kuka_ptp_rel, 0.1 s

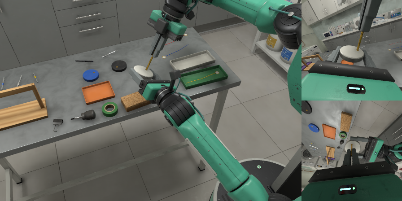R joints 50 80 -27 129 -97 89 -167, 490 -391 1113, 47 9 -88, -47 87 -16, 5. L joints 48 -11 -62 80 -119 21 -47, 539 -380 1052, 20 -98 0, -87 -18 -47, 69. Torso joints 632. Camera 754 255 1646, -24 -63 -74, -93 37 0

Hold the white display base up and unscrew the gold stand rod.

R: GRIP(0.1)
L: GRIP(59.4)
